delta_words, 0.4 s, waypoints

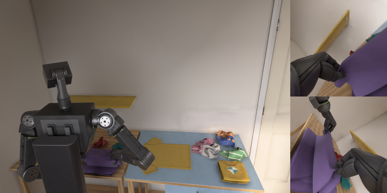R -289 994 1319, -14 87 47, -71 -42 56, 0, tips 8 36 104, 17 44 106, 4 49 105, -10 41 101, -23 40 92. L -523 995 1361, -4 78 62, -7 62 -78, 2, tips 17 -30 106, 16 -47 107, 2 -41 107, -10 -38 102, -24 -40 92. Base. Camera 1906, -2 36 93, 100 5 0

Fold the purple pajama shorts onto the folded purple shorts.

R left 5 down 34 near 33 tipaway 1t506515494i500487495m499494497l500500500 L left 5 down 33 near 31 tipaway 0 close 2t498480493i500512496m502508496r500500500l500500500 B500500500
